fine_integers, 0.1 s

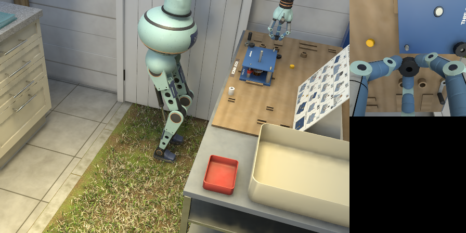R 521 -145 1011, -1 1 -100, -87 50 1, 21, tips 0 -17 146, 17 10 147, -16 10 146. Base. Camera 460 -1946 1755, -18 79 -59, 96 27 8
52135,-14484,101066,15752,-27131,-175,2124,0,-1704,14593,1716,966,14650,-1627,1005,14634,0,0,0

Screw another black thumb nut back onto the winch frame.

52210,-14457,100513,15717,-27155,-141,637,0,-335,13916,-275,-107,13512,313,36,13542,-5,-19,-1
